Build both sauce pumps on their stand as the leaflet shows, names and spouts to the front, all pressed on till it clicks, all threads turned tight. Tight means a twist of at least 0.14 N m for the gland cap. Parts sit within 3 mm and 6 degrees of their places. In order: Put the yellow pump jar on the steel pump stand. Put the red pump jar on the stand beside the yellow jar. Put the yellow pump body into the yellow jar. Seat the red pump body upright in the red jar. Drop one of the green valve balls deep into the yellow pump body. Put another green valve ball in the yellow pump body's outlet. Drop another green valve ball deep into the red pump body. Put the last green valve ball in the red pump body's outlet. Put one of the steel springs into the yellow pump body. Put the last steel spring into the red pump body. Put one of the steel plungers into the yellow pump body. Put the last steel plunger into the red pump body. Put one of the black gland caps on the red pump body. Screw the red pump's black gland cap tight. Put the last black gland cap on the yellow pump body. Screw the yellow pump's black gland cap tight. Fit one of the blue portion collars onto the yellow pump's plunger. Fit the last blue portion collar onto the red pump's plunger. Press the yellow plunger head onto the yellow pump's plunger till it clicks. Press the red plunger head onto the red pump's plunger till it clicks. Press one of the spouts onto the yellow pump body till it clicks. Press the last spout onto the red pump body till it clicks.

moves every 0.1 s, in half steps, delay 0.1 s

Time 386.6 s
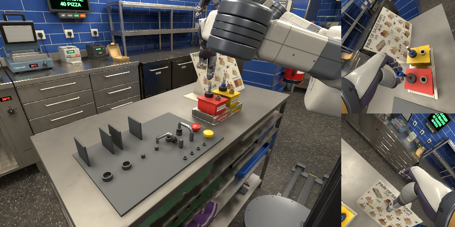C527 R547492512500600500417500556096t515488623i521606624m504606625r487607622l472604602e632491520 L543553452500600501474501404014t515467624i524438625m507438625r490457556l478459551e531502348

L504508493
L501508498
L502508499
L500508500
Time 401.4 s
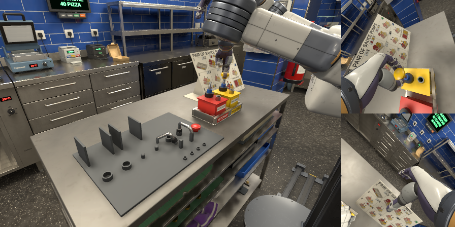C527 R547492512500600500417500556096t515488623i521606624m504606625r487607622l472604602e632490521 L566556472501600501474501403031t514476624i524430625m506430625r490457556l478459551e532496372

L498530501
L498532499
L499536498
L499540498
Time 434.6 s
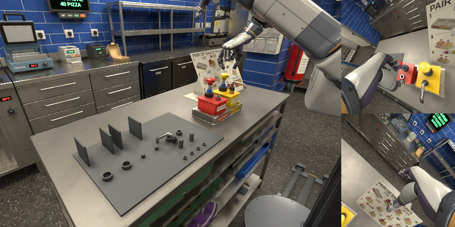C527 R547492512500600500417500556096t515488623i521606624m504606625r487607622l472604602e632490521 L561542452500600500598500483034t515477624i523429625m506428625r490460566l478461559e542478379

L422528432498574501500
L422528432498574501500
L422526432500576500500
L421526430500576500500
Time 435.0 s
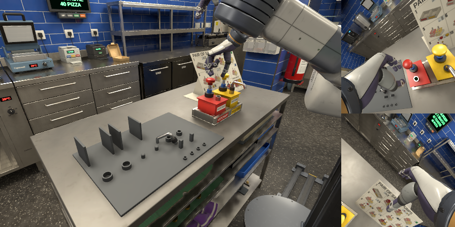C527 R547492512500600500417500556096t515488623i521606624m504606625r487607622l472604602e632490521 L546547438500600499577499436034t515477624i523429625m506428625r490460566l478461559e534493345

L424526433500572500500e532570380
L427526437501570502500e534554410
L428524440501568502500
L428524439501568502500
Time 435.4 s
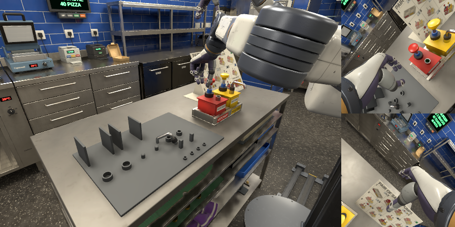C527 R547492512500600500417500556096t515488623i521606624m504606625r487607622l472604602e632491521 L528553423500600499531499405034t515477624i523429625m506428625r490460566l478461559e541510317

L425524437500570500500
L422526434500572500500
L420528434500576500500
L422528434502576501500
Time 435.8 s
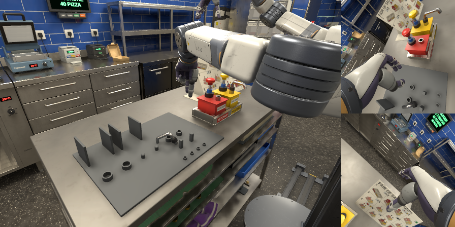C527 R547492512500600500417500556096t515488623i521606624m504606625r487607622l472604602e632491521 L515557412500600499490499401034t515477624i523429625m506428625r490460566l478461559e542515314

L431532442501568496500e474506542
L439538450499556488500e467504556
L451550465497540474500
L466562480495524460500
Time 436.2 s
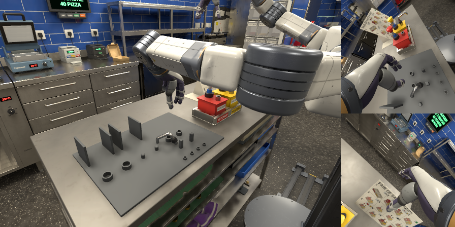C527 R547492512500600500417500556096t515488623i521606624m504606625r487607622l472604602e632491520 L501564400504600500447502415034t515477624i523429625m506428625r490460566l478461559e537517322

L480568493494512454500
L487564499492506455500
L494552500492502463500
L496538501495502472500
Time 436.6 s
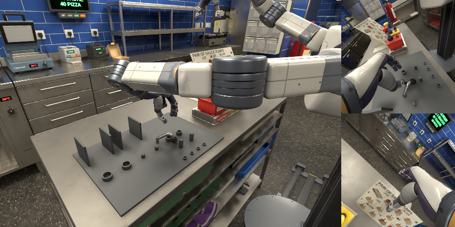C527 R547492512500600500417500556096t515488623i521606624m504606625r487607622l472604602e632491521 L497576397533594495440517422034t515477624i523429625m506428625r490460566l478461559e530525339

L498520501498502484500
hold
hold
L499500498
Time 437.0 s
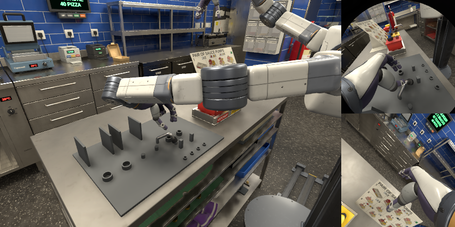C527 R547492512500600500417500556096t515488623i521606624m504606625r487607622l472604602e632491521 L497581397546589493441524422034t515477624i523429625m506428625r490460566l478461559e528530349

hold
hold
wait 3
L491504488500498500500
L485512475499496498500
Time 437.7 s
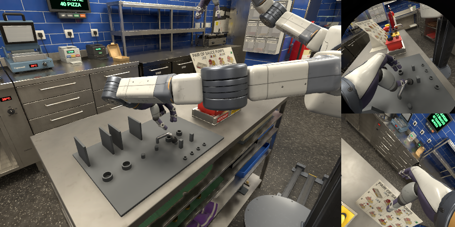C527 R547492512500600500417500556096t515488623i521606624m504606625r487607622l472604602e632491521 L497581397545589492441523422034t515477624i523429625m506428625r490460566l478461559e528530348

L491524475
L504534484e506508490
L516542491e507510480
L524546496e508512475
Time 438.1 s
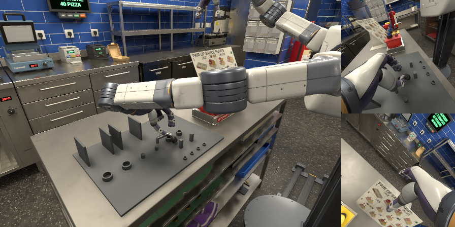C527 R547492512500600500417500556096t515488623i521606624m504606625r487607622l472604602e632491521 L496585393546588493443523421034t515477624i523429625m506428625r490460566l478461559e528532348

L524544498e508512477
L518536497
L510522499
hold
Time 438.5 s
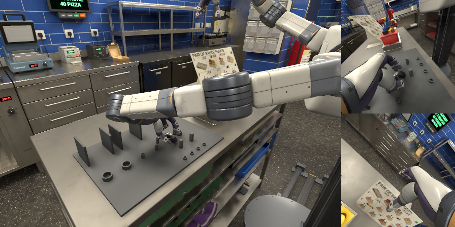C527 R547492512500600500417500556096t515488623i521606624m504606625r487607622l472604602e632491521 L501595392546588493443523421034t515477624i523429625m506428625r490460566l478461559e529535344

hold
Lt500496500i500505500m500505500
hold
Lt500496500i500505500m500505500
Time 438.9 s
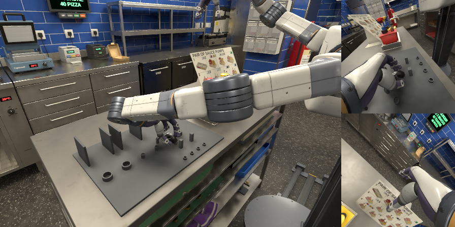C527 R547492512500600500417500556096t515488623i521606624m504606625r487607622l472604602e632491521 L501595392546588493443523421029t515475624i524431625m506431625r490460566l478461559e529535344

Lt500497500i500505500m500505500
Lt500497500i500505500m500505500
Lt500497500i500505500m500505500
Lt500497500i500505500m500505500
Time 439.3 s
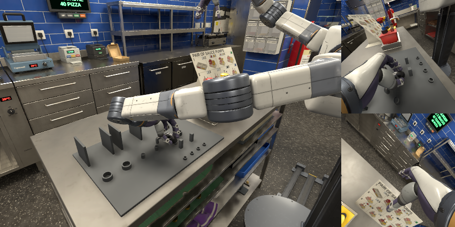C527 R547492512500600500417500556096t515488623i521606624m504606625r487607622l472604602e632491521 L501595392546588493443523421020t515472624i524437625m506437625r490460566l478461559e529535344

Lt500502500i500500499m500505500
Li500499500m500505500
Lt501489497i499506498m500504498r500500499l501500499
Lt502478494i498511497m500506496r500500497l501500497
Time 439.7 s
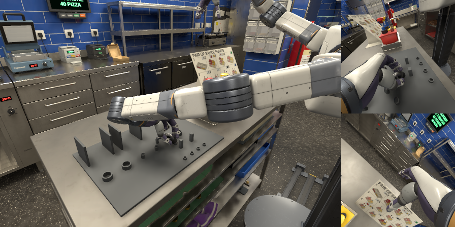C527 R547492512500600500417500556096t515488623i521606624m504606625r487607622l472604602e632491521 L501595392546588493443523421019t515474624i524438625m506442626r490460566l478461559e529535344

Lt501484496i499507498m500503497
L502500499t502484495i499509497m500505497r500500497l501500497
Lt502482494i498511496m500507496r500500497l501499497
Lt502481494i498512496m500508496
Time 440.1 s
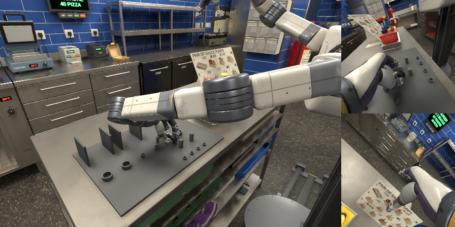C527 R547492512500600500417500556096t515488623i521606624m504606625r487607622l472604602e632491521 L501595392546588493443523421015t515470624i524439625m506441625r490460562l479461556e529535344

Lr500500497l500500498
Lr500499497l500500498
Ll500500498
L500486500
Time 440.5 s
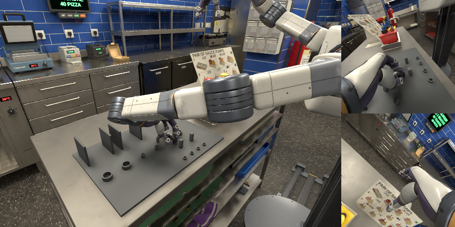C527 R547492512500600500417500556096t515488623i521606624m504606625r487607622l472604602e632491521 L501595392546588493443523421014t514470624i524439625m507441625r490459559l479460553e529535344

L500460500t503481494r500499498l500499499
L503438503501494502500
L511426510497484503500
L524436520493468504500r499499499l500499499e520458428
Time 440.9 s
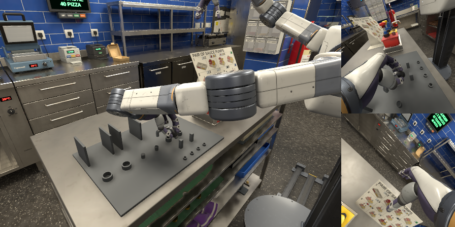C527 R547492512500600500417500556096t515488623i521606624m504606625r487607622l472604602e632491521 L501587393546589494445523420014t515470624i524439625m507441625r490458557l479459552e530532341

L537454531489450505500e530462411
L548472541487436506500t504479493r500499499e542470400
L553478544484430509500t504476491i497513495m499510495
L554480548484428509500t504474490i497515495m499511495
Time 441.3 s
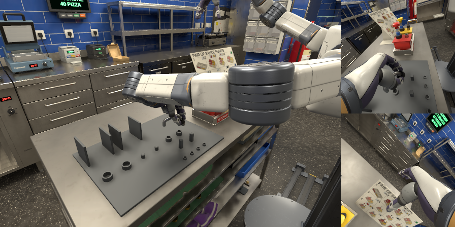C527 R547492512500600500417500556096t515488623i521606624m504606625r487607622l472604602e632491521 L509578400543590502476513404014t515470624i524439625m507441625r490457556l478458551e535524324

L554480548484426509500t504473489i497516494m499512494
L554480548486428508500
L551480544486434508500
L548482541488440507500
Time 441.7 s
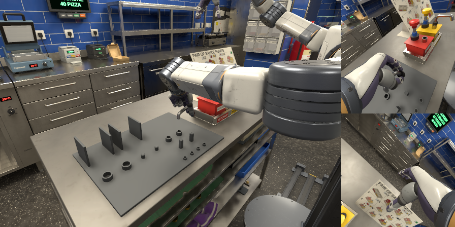C527 R547492512500600500417500556096t515488623i521606624m504606625r487607622l472604602e632491521 L519574409534594510524502403014t515469623i524439626m506441625r490457556l478458551e544521310

L544482540488442507500
L543484538487444506500e490474517
L544484540487442506500
L544482542488440507500
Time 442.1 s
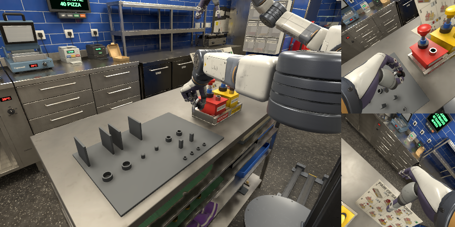C527 R547492512500600500417500556096t515488623i521606624m504606625r487607622l472604602e632490521 L528571417524596512559495419014t515469623i524439626m506441625r490457556l478458551e545518309

L545482546486436508500
L548480549484430509500
L551480553484426509500
L554478554484426510500
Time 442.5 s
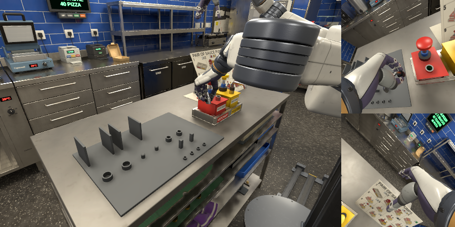C527 R547492512500600500417500556096t515488623i521606624m504606625r487607622l472604602e632490521 L537567426513598511589493454014t515469623i524439626m506441625r490457556l478458551e537510324

L553478552484428509500
L551480551484432509500
L545484544485440506500e511454658
L535488532487454506500e524452620
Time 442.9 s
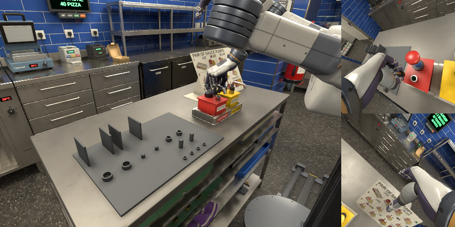C527 R547492512500600500417500556096t515488623i521606624m504606625r487607622l472604602e632490521 L547563436503600505600497500014t515469623i524439626m506441625r490457556l478458551e531499359

L524492520490468503500e527454580
L511496510496484501500e518470537
L503498503t503482494i497513495m499508497e507490512
hold
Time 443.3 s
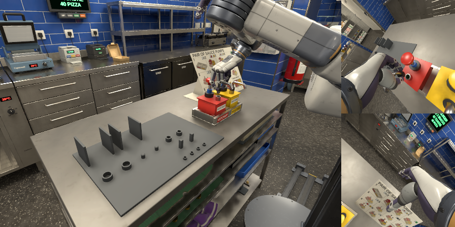C527 R547492512500600500417500556096t515488623i521606624m504606625r487607622l472604602e632491521 L551561440500600500598500520014t515469624i524439626m506441625r490457556l478458551e535490377

hold
Lm500507497
hold
hold
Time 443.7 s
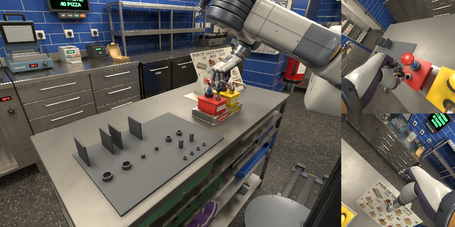C527 R547492512500600500417500556096t515488623i521606624m504606625r487607622l472604602e632491520 L551561440500600500598500520014t515469624i523439625m506442625r490457556l478458551e535490377

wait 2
L501502502e503494505
L503506505498498501500e507486512
L504506507e510484514
L504508507e510486514
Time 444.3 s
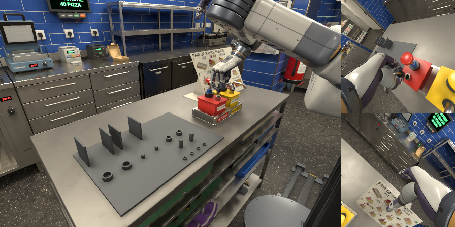C527 R547492512500600500417500556096t515488623i521606624m504606625r487607622l472604602e632490521 L551562440500600500598500520014t515469624i523439625m506441625r490457556l478458551e536489378

L502506506e507492511
L502508506498498499500e503498512
L501510504e500502508
L501510502
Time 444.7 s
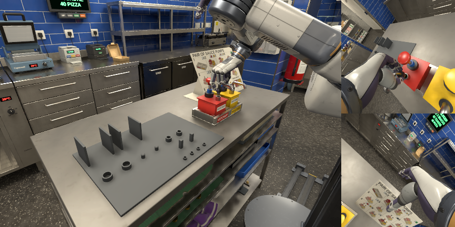C527 R547492512500600500417500556096t515488623i521606624m504606625r487607622l472604602e632491520 L552564442501600499598500521014t515469624i523439625m506442625r490457556l478458551e537488381

L500508500
hold
L500506500
L500506500
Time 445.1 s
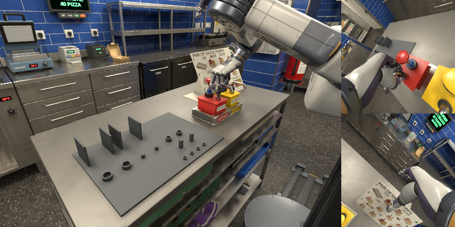C527 R547492512500600500417500556096t515488623i521606624m504606625r487607622l472604602e632491520 L552565442501600498598500521014t515469624i523439625m506442625r490457556l478458551e537488382

L500506500
L500506500
L500506500
L500508500t502480493i498514495
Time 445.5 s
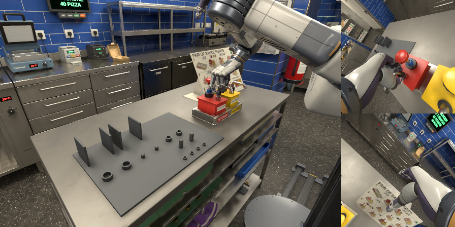C527 R547492512500600500417500556096t515488623i521606624m504606625r487607622l472604602e632491520 L552566442501600498598500521014t515469624i523439625m506442625r490457556l478458551e537489382

L500510500
L500510500
L500508500
hold
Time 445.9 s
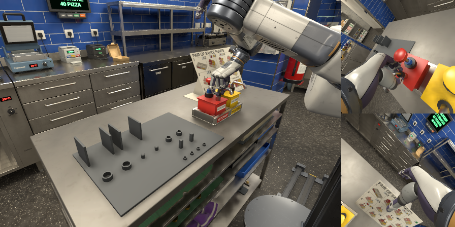C527 R547492512500600500417500556096t515488623i521606624m504606625r487607622l472604602e632491520 L552568442501600498598500521014t515469624i524439625m506441625r490457556l478458551e537490383

hold
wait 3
L500500500500498500500
L500500500500492500500
L500502500500490500500
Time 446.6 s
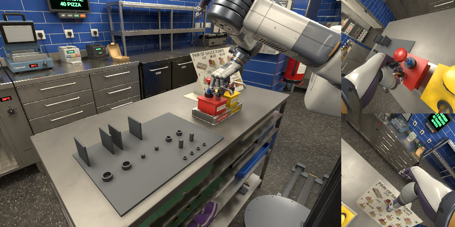C527 R547492512500600500417500556096t515488623i521606624m504606625r487607622l472604602e632491520 L552568442501600498597500522014t515469624i524439625m506441625r490457556l478458551e537490383

hold
L500504500
L500508500t503477492i497515494m500508496
L500512500t504476492i497516494m500509496
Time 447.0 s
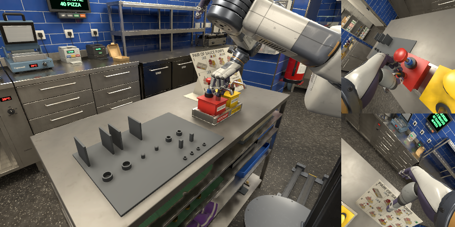C527 R547492512500600500417500556096t515488623i521606624m504606625r487607622l472604602e632491520 L552568442500600499597500526014t515469624i524439625m506441625r490457556l478458551e537490384

L500516500t504473490i497517493m500510495
L500522500
L498526501
L498528501t504473489i498515495m499512494
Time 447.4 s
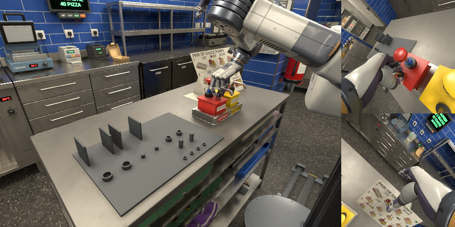C527 R547492512500600500417500556096t515488623i521606624m504606625r487607622l472604602e632491521 L552569442500600499596500526014t514469624i524440625m506441624r490457556l478458551e537491384

L498532501499500498500
L498502501
L496496501
hold
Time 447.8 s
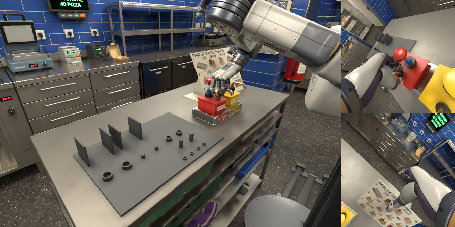C527 R547492512500600500417500556096t515488623i521606624m504606625r487607622l472604602e632491521 L552569442501600499596500526013t515469623i525439626m506442624r490457556l478458551e536491384

hold
hold
hold
Lt502481494i497510496m500507497
L500500500t501490497i498505498m500504498
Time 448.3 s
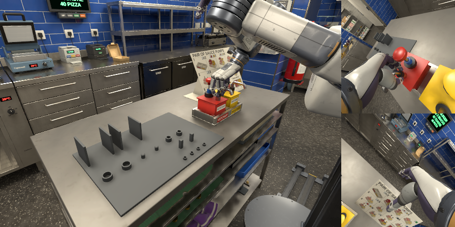C527 R547492512500600500417500556096t515488623i521606624m504606625r487607622l472604602e632491520 L552569442501600499596500526013t514469624i525440625m505442624r490457556l478458551e536491384

Lt500499500i501500500m500501500
Lt500502500i501498500m500498500
Lt500503500i500496500m500496500
Lt501506500i500492500m500491500r500501502l500501501
Li499493500m500491501r500503503l501503503
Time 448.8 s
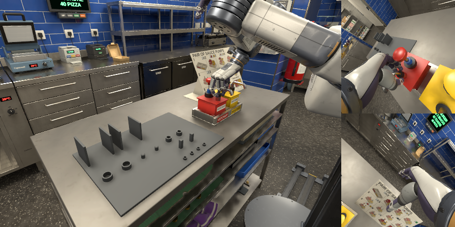C527 R547492512500600500417500556096t515488623i521606624m504606625r487607622l472604602e632491520 L552569442501600499596500526020t514473624i525436625m505439624r490457556l478458551e536491384

Lt501502500i499496500m501494501r500502506l501502505
Lr500501504
Li499500500r500500503
Lr500500502l500499503
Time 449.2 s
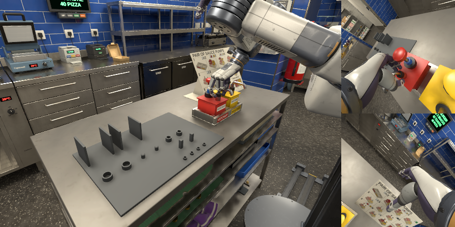C527 R547492512500600500417500556096t515488623i521606624m504606625r487607622l472604602e632491520 L552569442501600499597500526030t515476624i524431625m506432625r490460561l479461556e536491384

Lr500500502l500500504
Lr500500502l500500502
Lr500500502l500500501
L500496500m500499500r500500502l500500501
L500474500
